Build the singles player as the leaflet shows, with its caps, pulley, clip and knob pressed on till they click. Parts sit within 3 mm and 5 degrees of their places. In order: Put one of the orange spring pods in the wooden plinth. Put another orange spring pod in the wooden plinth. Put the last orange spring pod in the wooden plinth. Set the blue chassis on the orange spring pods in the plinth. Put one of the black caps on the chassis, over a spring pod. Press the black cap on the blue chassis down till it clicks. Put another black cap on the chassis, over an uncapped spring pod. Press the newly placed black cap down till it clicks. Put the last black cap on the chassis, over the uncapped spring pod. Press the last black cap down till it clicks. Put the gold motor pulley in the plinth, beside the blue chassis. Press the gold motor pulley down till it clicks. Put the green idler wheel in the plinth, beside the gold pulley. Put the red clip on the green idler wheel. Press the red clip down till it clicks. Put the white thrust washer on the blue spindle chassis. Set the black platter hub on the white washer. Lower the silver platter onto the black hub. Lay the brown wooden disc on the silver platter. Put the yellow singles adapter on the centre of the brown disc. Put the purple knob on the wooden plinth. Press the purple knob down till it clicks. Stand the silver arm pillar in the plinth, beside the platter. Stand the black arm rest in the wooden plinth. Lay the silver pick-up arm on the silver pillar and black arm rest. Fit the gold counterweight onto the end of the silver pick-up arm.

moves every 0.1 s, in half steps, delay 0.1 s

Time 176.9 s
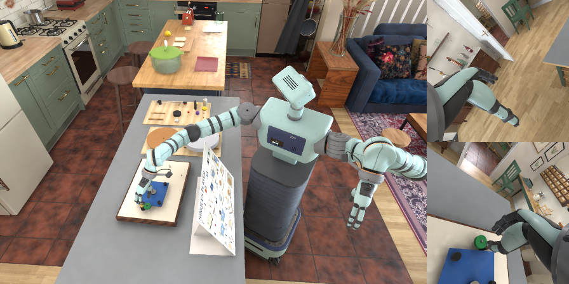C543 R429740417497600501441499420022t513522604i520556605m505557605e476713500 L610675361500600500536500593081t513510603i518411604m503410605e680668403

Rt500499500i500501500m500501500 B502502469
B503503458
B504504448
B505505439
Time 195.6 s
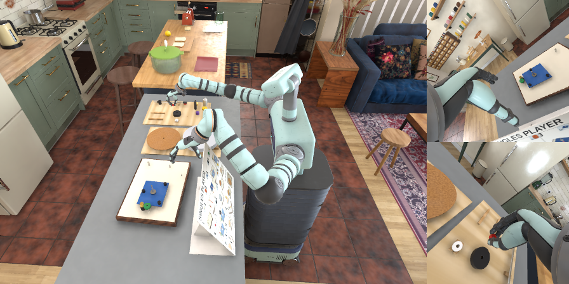C543 R433741598500600500400500508007t513528605i520547605m506549605e528715599 L480675414500600500598500518081t513510603i518411604m503410605e552668376

B500492572
B500492567
B500493561
B500495552
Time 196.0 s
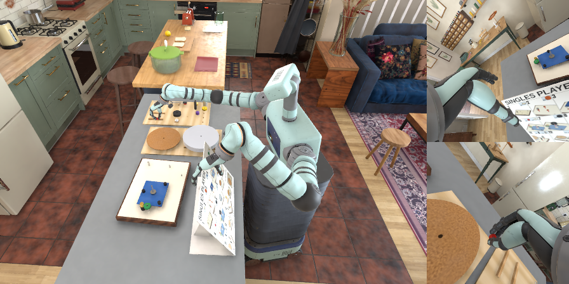C543 R415741561500600500401500486007t513528605i520547605m506549605e507715583 L501675392500600500592500539081t513510603i518411604m503410605e580668370

B500496541
B500497529
R504498502499500502500 B500498517
R504498502 B500499508
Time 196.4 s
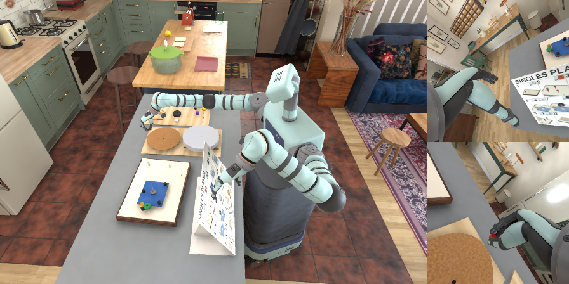C543 R408741537500600500404500474007t513528605i520547605m506549605e496715572 L515675381500600501586500551081t513510603i518411604m503410605e596668370

B499499510
B498498520
B498497533
B497496545
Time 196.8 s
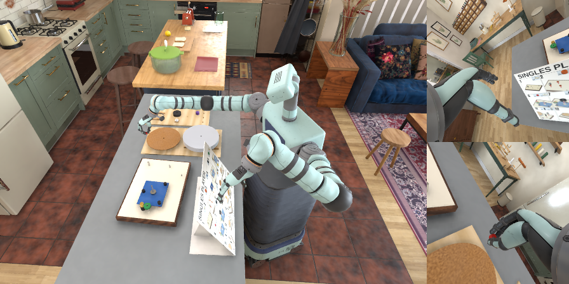C543 R406742530499600500405499469007t513528605i520547605m506549605e494715568 L520675378500600500584500555081t513510603i518411604m503410605e602668370

B496495554
B496495562
B495494569
B495494573
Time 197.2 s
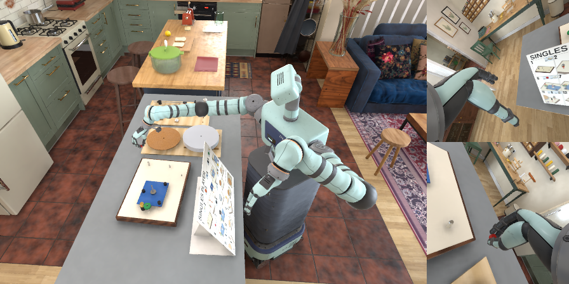C543 R405741499499600500411499454007t513528605i520547605m506549605e485715551 L542674369500600500574500567081t513510603i518411604m503410605e624668374

B495494574
B495493574
B495493571
B496495565
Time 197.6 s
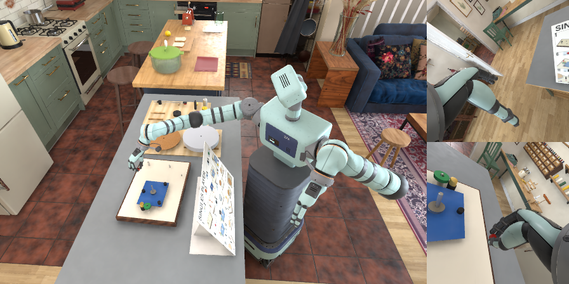C543 R412741457499600500424499435007t513528605i520547605m506549605e478715526 L575675361500600500557500582081t513510603i518411604m503410605e653668385

B497495558
B497496549
B497497539
B498498527
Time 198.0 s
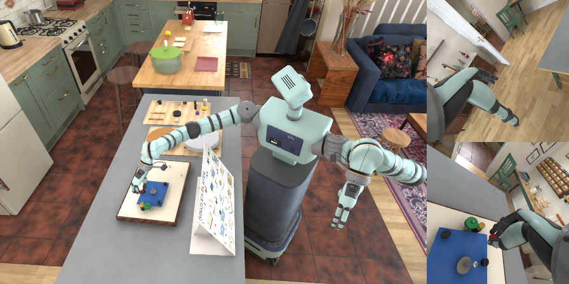C543 R422741429499600500435499424007t513528605i520547605m506549605e476715505 L599675360500600500542500591081t513510603i518411604m503410605e674668398

B499499515
hold
hold
hold
